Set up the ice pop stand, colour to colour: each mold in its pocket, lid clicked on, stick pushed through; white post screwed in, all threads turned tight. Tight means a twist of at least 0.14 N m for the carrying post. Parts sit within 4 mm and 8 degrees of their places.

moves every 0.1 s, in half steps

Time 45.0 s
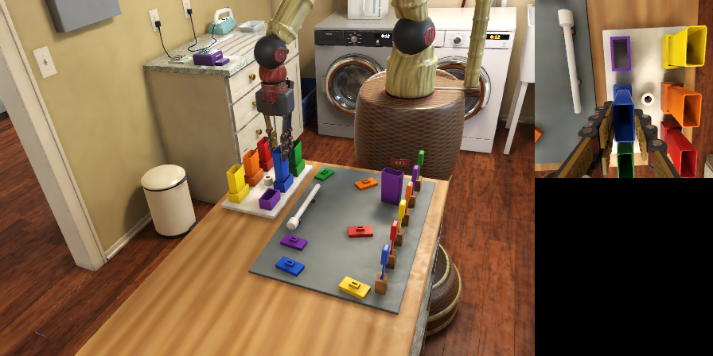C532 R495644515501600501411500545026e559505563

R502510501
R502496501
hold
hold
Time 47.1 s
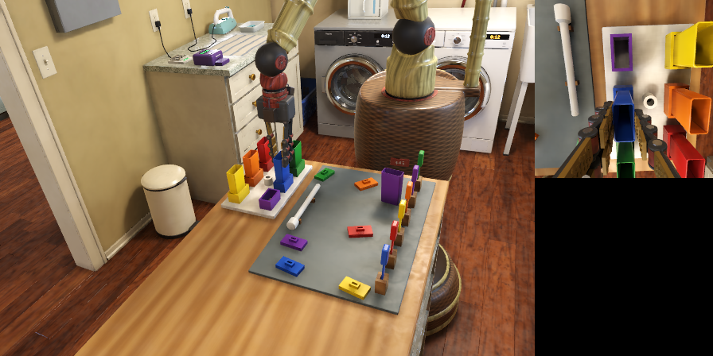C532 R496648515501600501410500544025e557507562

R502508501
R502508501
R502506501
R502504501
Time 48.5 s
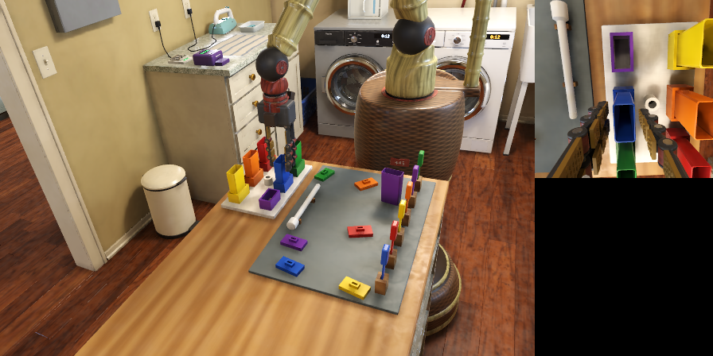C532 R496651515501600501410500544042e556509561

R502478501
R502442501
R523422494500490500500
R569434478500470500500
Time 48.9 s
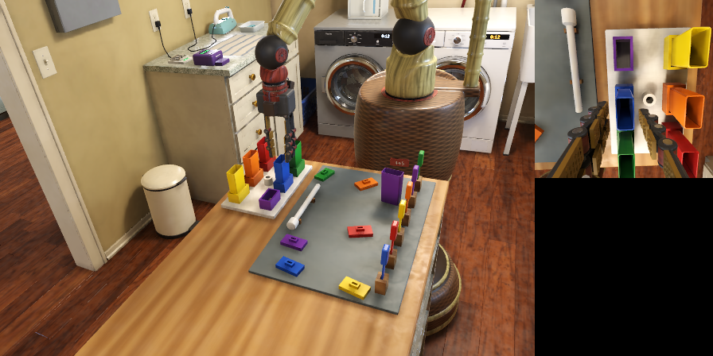C532 R497642515501600501409500541042e561504564

R606462462500450500500
R623484456500436500500
R624496453500428500500
R623500456499422498500
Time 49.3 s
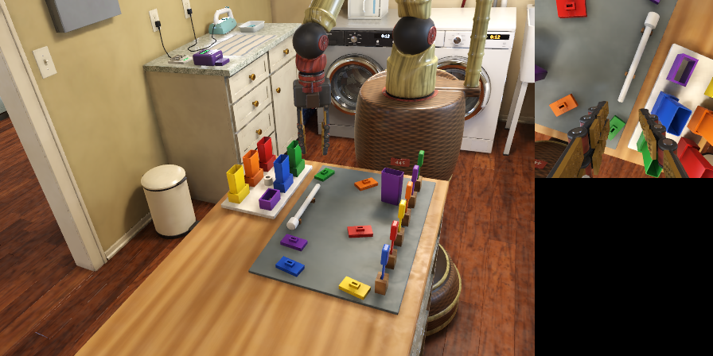C532 R519637507500600501400500505042e575498564

R623498456499420498500
R625498457499422498500
R627500455499424498500
R625502455499428498500
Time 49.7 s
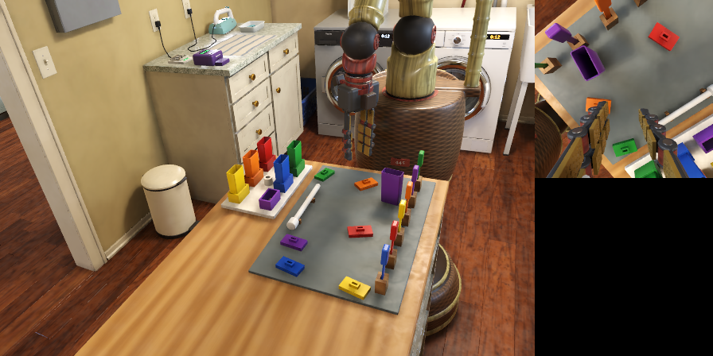C532 R545637497499600501414500448042e587496563

R610510461499440496500
R579522471499460496500
R547524484499478496500
R519514493
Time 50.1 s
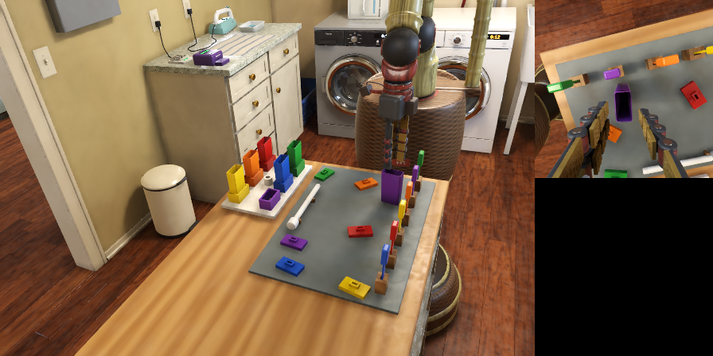C532 R566641489499600501440501420042e592497559

hold
hold
hold
hold
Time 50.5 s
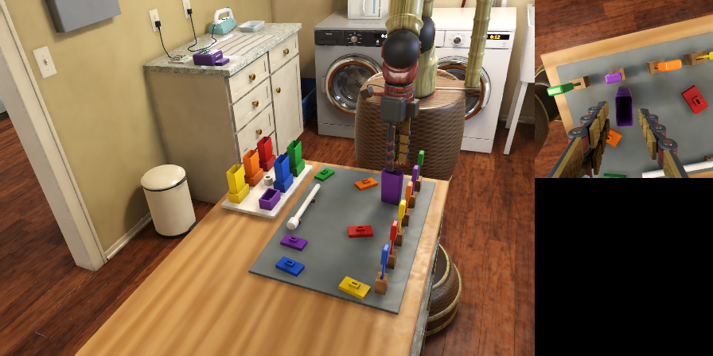C532 R568642489500600501441501419042e592497558

hold
R497498503
hold
hold
hold
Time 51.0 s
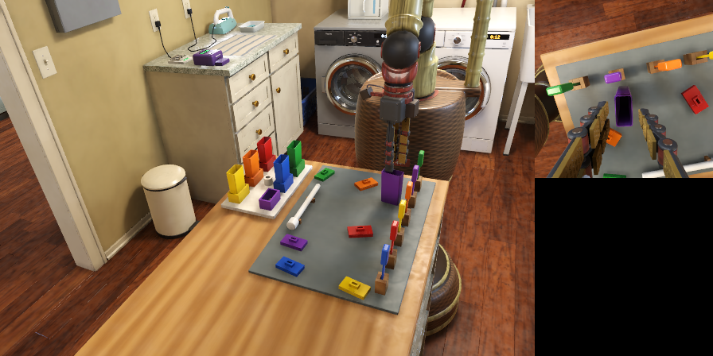C532 R567642489501600501441501419042e592497558

R499514502
R499532502
R499538502
R499534502
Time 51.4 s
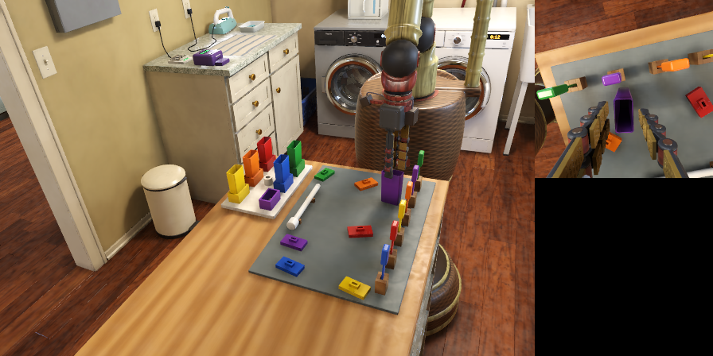C532 R567648489501600501441501419042e591500555

R499526502
R499516504
R499506502
hold
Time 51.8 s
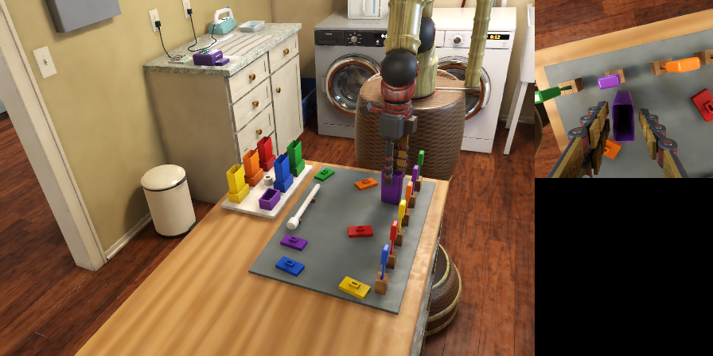C532 R567652489501600501441501419042e590502552

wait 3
R499496504500500500479
hold
hold
R501498502
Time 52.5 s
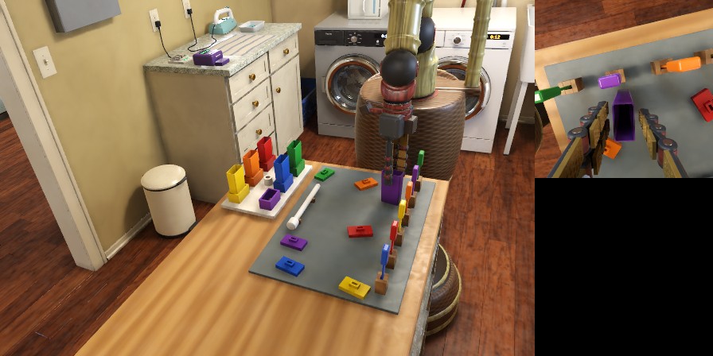C532 R567652489500600501441501419042e590502552

hold
hold
hold
R499496502
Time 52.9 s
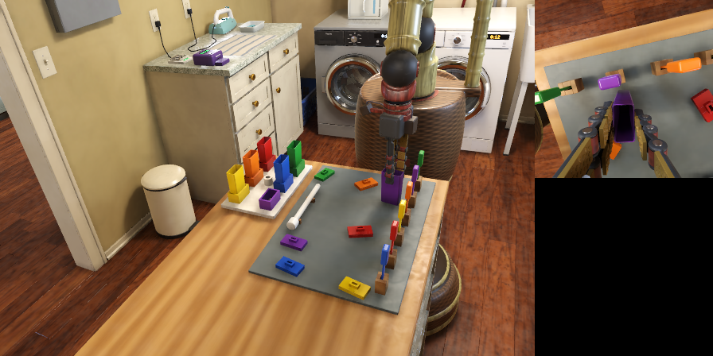C532 R567653489500600501441501419026e590502552

R495492503500502500500
R474474505498510501494
R448456505498520501500
R412458511500536500500
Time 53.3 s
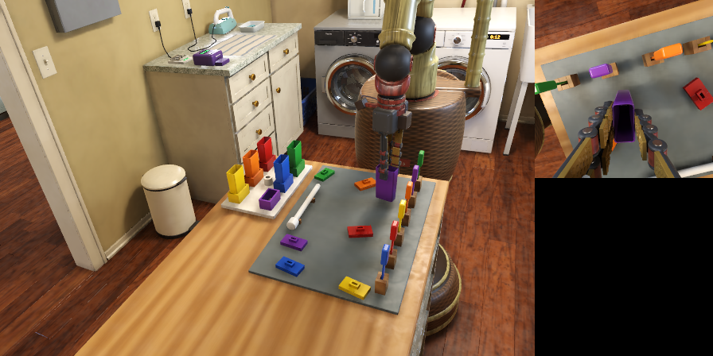C532 R562648489500600500435500424026e589500555

R384472514502552499500
R371482511500564500500
R371484511501570502500
R373484512501572502500
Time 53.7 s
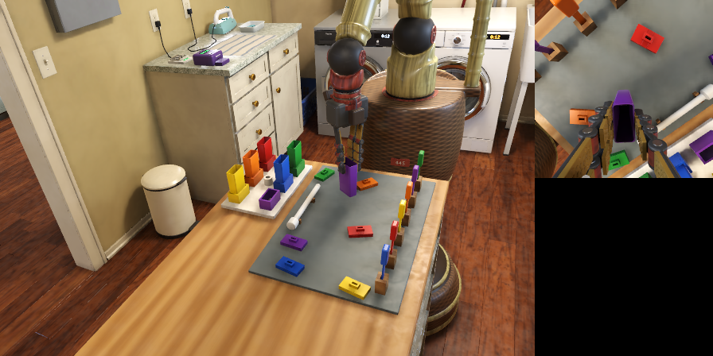C532 R535643491502600500408502460026e577502555

R372482515501572502500
R372484515501572504500
R373484512501570504500
R374486510501564502500
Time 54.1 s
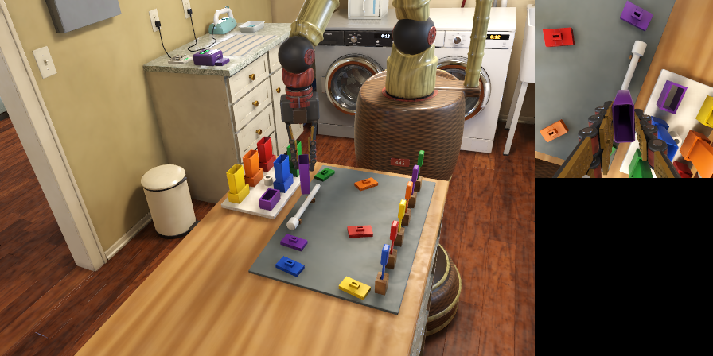C532 R507640494501600500401501513026e564506555

R381490510501556502500
R407506510501540502500
R442518507501524502500
R476514502501512504500
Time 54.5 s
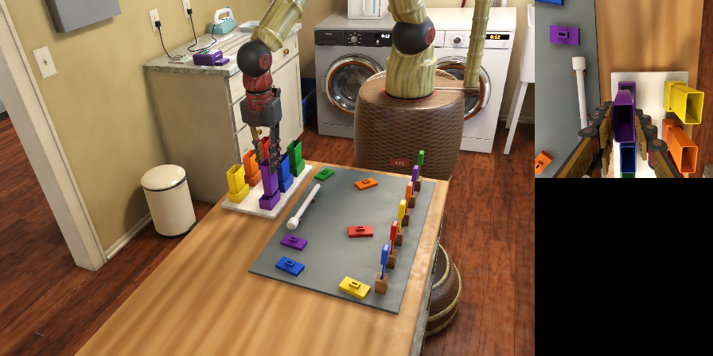C532 R486642496502600500410502543026e552513553

R496502501
hold
hold
hold
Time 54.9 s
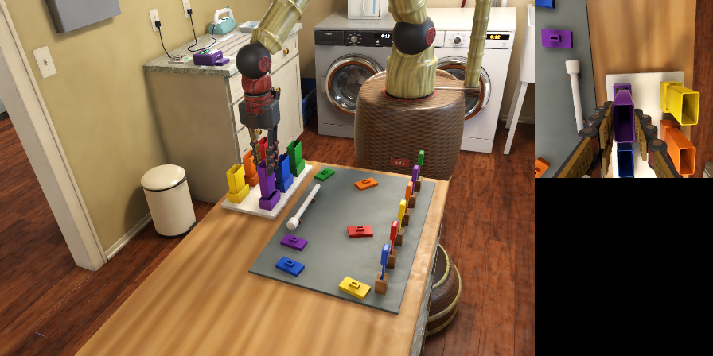C532 R486642496500600501411500545026e552514553

hold
hold
R504496499
hold
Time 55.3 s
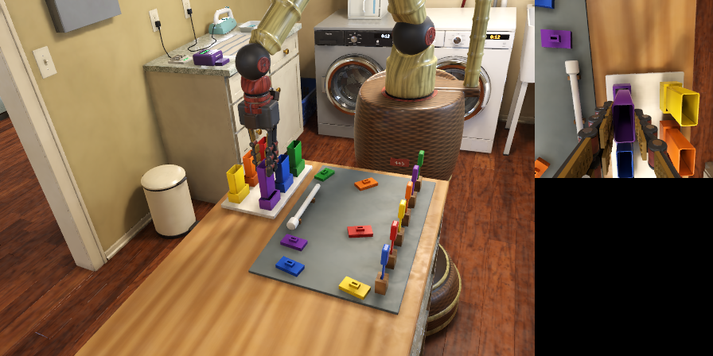C532 R485643495500600501411500545026e552514552

R504496501
hold
hold
hold
R504498501498500499500
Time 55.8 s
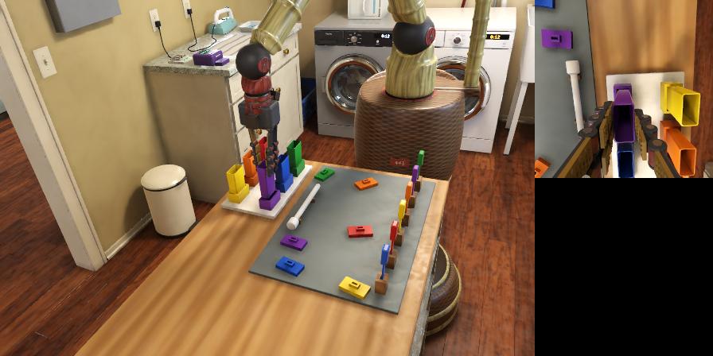C532 R485643495501600500411500545026e552514552

R504502501
R505504503
R502506501
R502506501
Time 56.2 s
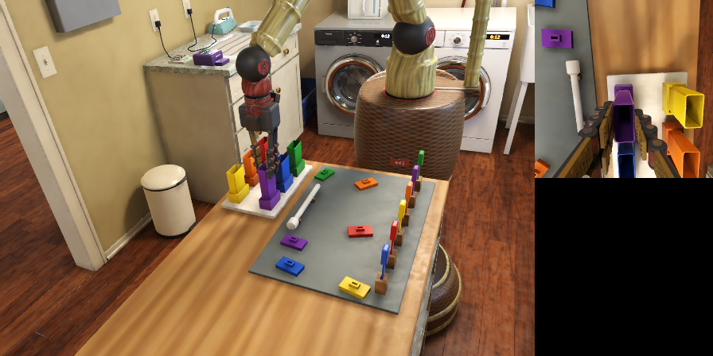C532 R486645495501600500411501545026e551515552

R502506501
R502508501
R502508501
R502508501
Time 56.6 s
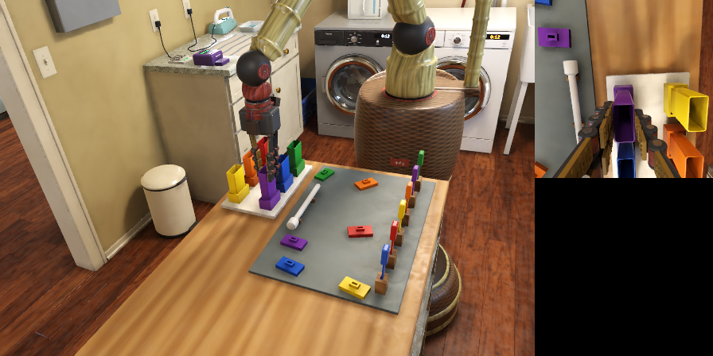C532 R486647495501600500411501545026e551516552

R502506501
R504508501
R504508501
R502508501
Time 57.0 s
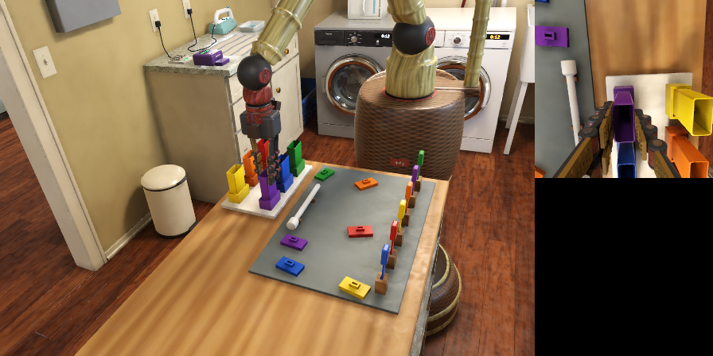C532 R486649495501600500411501545026e550517551

R502506501
R502506501
R502504501
hold
